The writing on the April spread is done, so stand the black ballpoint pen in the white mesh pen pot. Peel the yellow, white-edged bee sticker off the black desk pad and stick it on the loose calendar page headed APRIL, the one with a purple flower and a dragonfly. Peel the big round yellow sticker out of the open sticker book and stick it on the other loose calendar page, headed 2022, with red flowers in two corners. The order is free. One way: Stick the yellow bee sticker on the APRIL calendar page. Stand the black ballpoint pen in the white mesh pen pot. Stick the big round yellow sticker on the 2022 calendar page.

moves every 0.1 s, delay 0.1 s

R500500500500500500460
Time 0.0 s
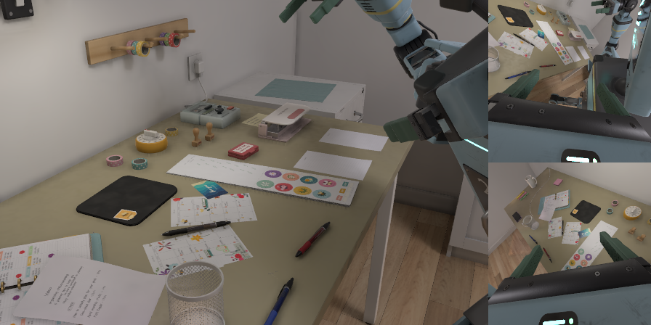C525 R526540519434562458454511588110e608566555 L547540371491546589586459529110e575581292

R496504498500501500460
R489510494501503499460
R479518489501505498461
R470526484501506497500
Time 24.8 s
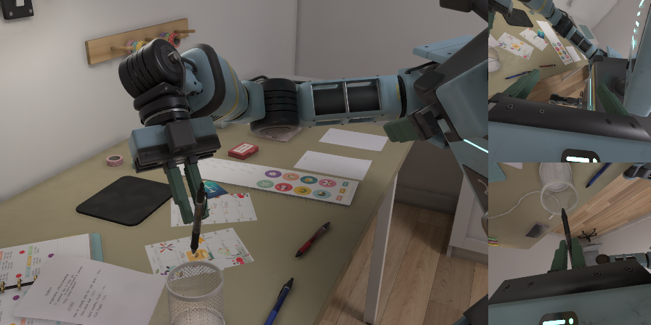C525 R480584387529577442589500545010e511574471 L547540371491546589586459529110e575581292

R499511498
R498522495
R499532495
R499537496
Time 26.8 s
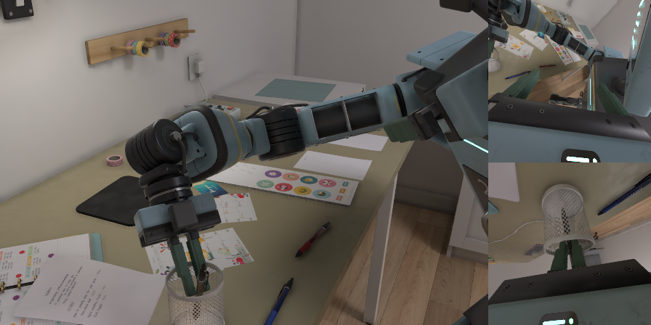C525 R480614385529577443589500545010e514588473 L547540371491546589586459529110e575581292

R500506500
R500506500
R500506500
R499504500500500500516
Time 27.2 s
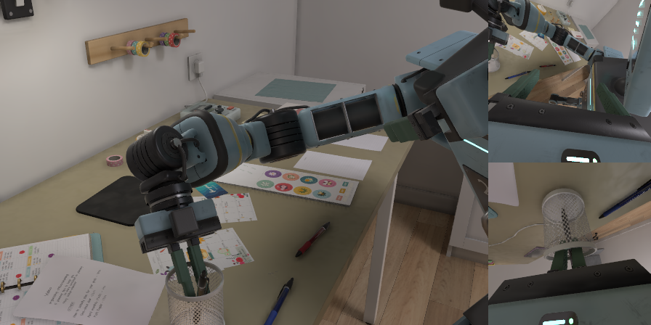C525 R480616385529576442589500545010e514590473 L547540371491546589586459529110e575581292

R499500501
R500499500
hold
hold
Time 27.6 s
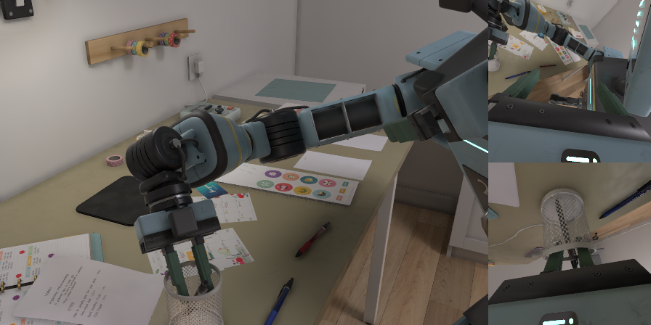C525 R480616385529577443589500545026e514589473 L547540371491546589586459529110e575581292

hold
hold
R499493502
R498485504
R497476506
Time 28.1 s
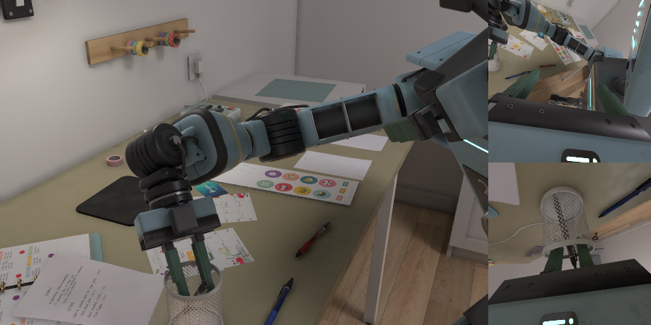C525 R479613386529577443589500545026e513588473 L547540371491546589586459529110e575581292

R496470507
R495468508
R495472509
R496479509
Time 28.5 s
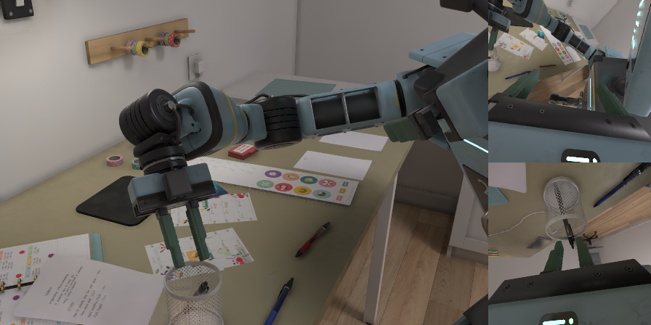C525 R478601389529577443589500545026e512583474 L547540371491546589586459529110e575581292

R497486507
R498493504
hold
hold
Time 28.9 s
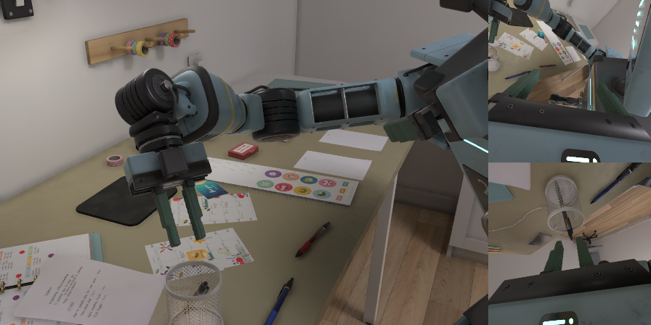C525 R477596391529577443589500545026e512579475 L547540371491546589586459529110e575581292

hold
R500497500 L500497500
R500492500e501489498 L501492500e503489498
R500485500e502481498 L501486501e506482497
R500480500e503477498 L501481500e506478498
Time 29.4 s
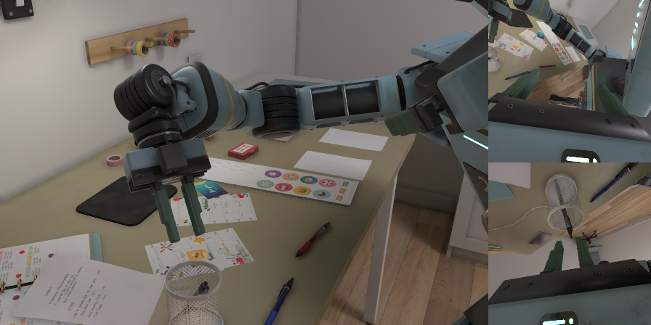C525 R476593391529577443589500545026e512577474 L547537371491546589587459529110e575579292

R500478500e503475498 L501478500500500500500e505476499
R500473500e502471498 L500473500e504472499
R500472500e502471497 L500471500e502470500
R500474500e502473497 L500474500500500501500e503473500
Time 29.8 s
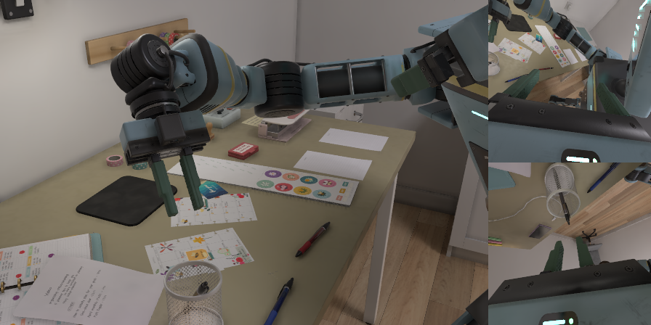C525 R476582392529577443589500545026e513566474 L547526371491546589587460529110e577568291

R500478499500499501500e503476498 L500479500e504477500
R500479499e503476498 L500479500e503478500
R500478500e503476499 L500478500e503477501
R500478501e503476499 L500478500e503477500
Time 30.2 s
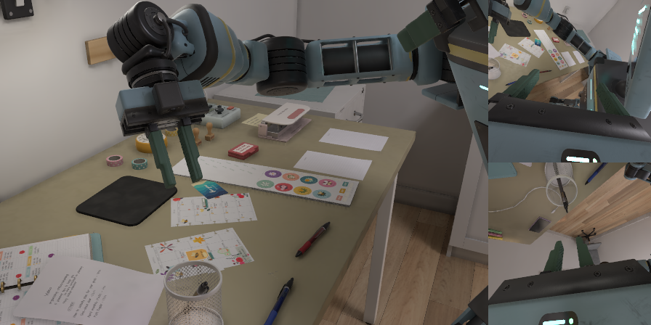C525 R476571391529577443589501546026e514554473 L547516371491546589587460529110e579557291

R500479500e503477499 L500480500e504478500
R500481500e503479498 L500482500e504480500
R500482500e504479498 L501482500e504480501
R500481500e504477498 L501481500e505479501
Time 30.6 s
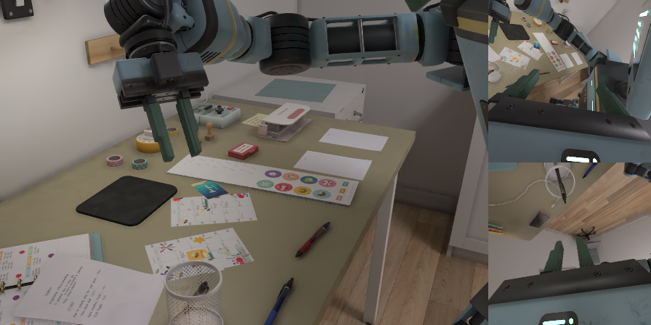C525 R476561392529577443589501546026e516542472 L548506371491546589587460529110e581545291

R500480499e505476497 L500480500e505478501
R500479500e505476497 L500479500e505477501
R500480500e505476497 L500481500e506478501
R500483500e506477497 L500482500e506480501
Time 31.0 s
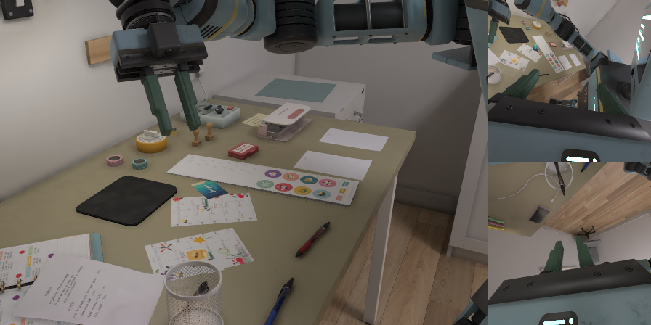C525 R476552391529577443589501546026e518531470 L548497371491546588587460529110e583536291

R500485500e507478496 L500483500e507481502
R500485500e508476494 L500484500e508480502
R500487500e509476492 L499487500e510481502
R500493500e509480491 L498492500e511486501
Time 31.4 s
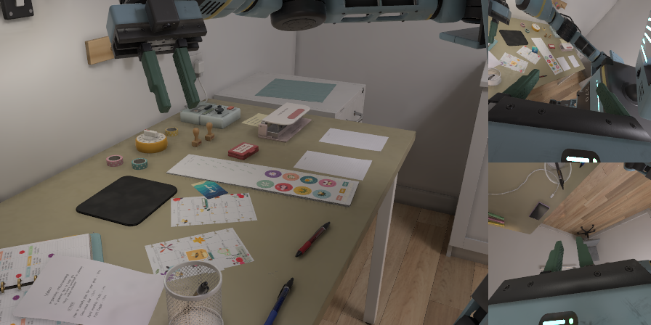C525 R476545392529577443589501546026e521521467 L548490371491546588587460529110e586527292

R500501499501501499500e506490493 L497498499500500499500e507493501
R500504500e501498498
R499503500e499502500
hold
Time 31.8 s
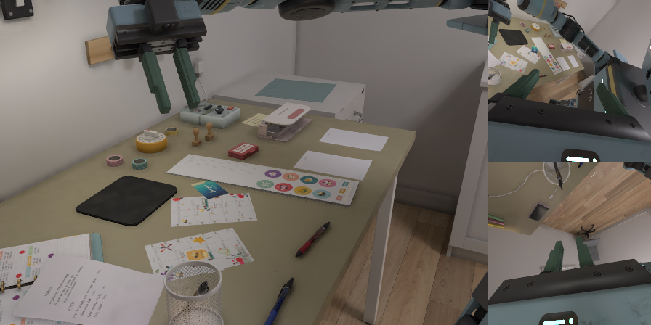C525 R476547391529577443589499545026e523519466 L546490370492546589586459529110e588526292

hold
R501497500
L500499500
R499500500499499501500
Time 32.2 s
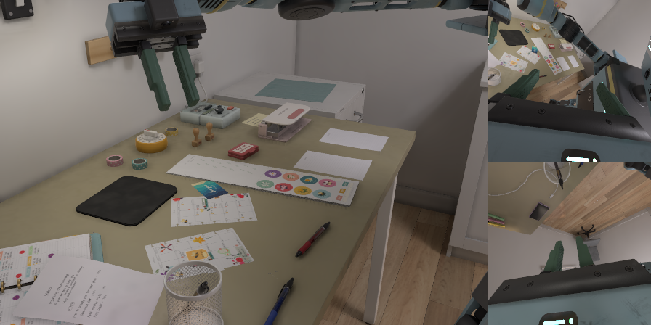C525 R476546391529577443589500545026e523518466 L547490370492546588587459529110e588525292

R498501500497498502500
R497503500496498504500
R495505501494497506500
R494507501493496507500e499505513
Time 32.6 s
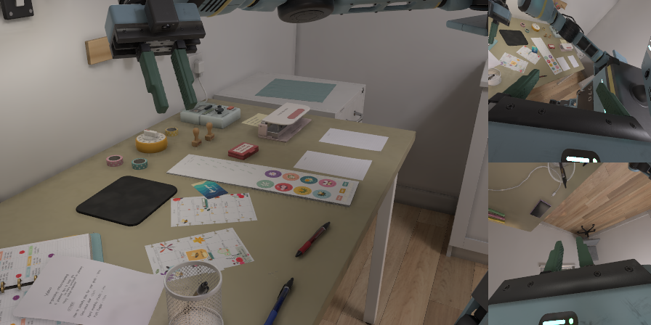C525 R475548391527575440587508548026e522521468 L547490370491546588587459529110e588525292

R494508501492496509500e498506515
R493508502490495511500e500508518
R493510502489494512500e500509519
R493513504489495513500e501512521
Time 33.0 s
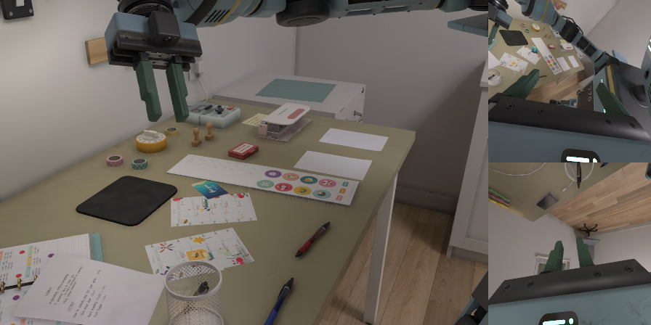C525 R472552392520570432580528553026e522524475 L547490370491546588587460529110e588525292

R493515505488495515500e502514524
R494513506487494517500e503512526
R496518508488495517500e504514527
R496517509488496518500e506514530
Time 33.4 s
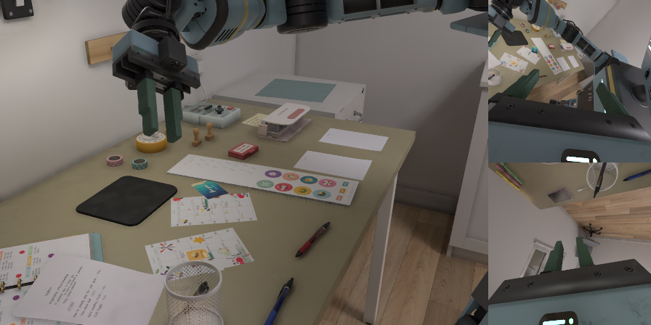C525 R470558394512562422568552552026e523528483 L547490370492546588587459529110e588525292

R497518511489496520500e508512531
R500522515490497521500e510514533
R502520517490499521500e512513534
R504523520492500521500e514512534
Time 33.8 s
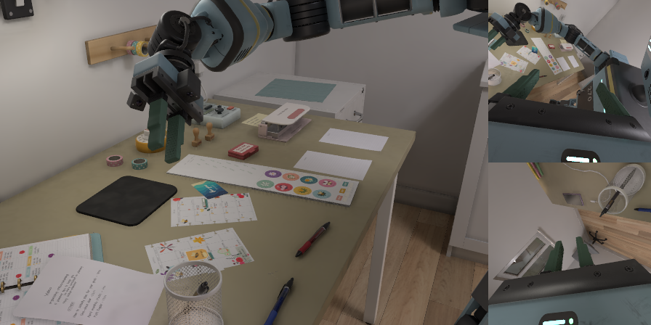C525 R469567400499551414545577545026e527534497 L547490370491546588587460529110e588525292

R505524522494501522500e515511534
R506525525496503522500e517509534
R508527529498504521500e519507534
R510526532500505521500e521504534
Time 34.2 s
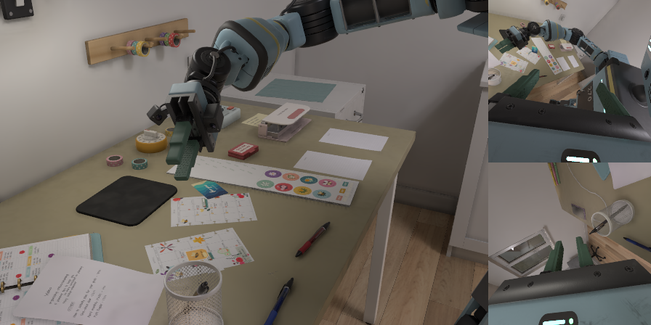C525 R473579412479540411515591538026e536539515 L547490370491546588587460529110e588525292

R513529535503507520500e522503533
R515529538506508519500e523501533
R517529541509508517500e524499531
R520530544512509516500e525497529
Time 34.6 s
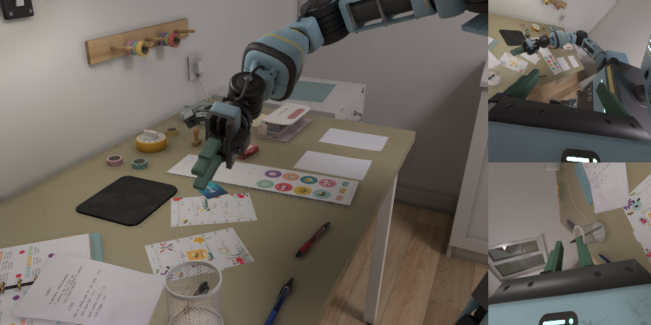C525 R480592429458539418494589546026e546540529 L547490370492546588587459529110e588526292

R521527545514509514500e525494527
R525528547517508512500e524493525 L500501500
R527527548519507510500e524491524
R529525549520507508500e523490521
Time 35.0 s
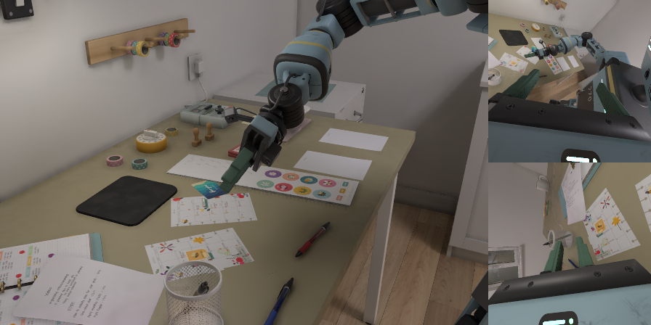C525 R490603446443547433486575565026e554538538 L547490370492546588587459529110e588525292

R530522547521506507500e522489519
R532520546521504505500e521488517
R533517545521504502500e520487515
R533514543521503500500
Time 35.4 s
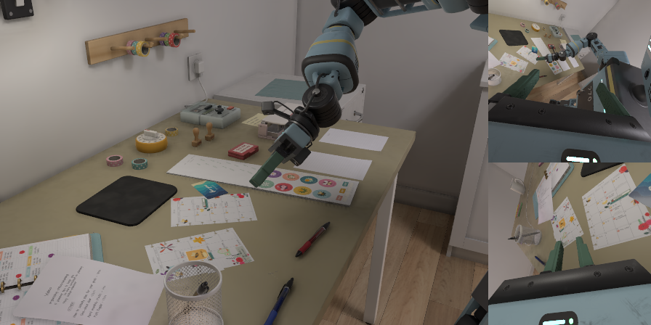C525 R506613470433561458487546588026e566532548 L547490371492546588587460529110e588525292

R533511539521502499500
R532509536519501499500
R529506532517500498500
R527505529516500497500
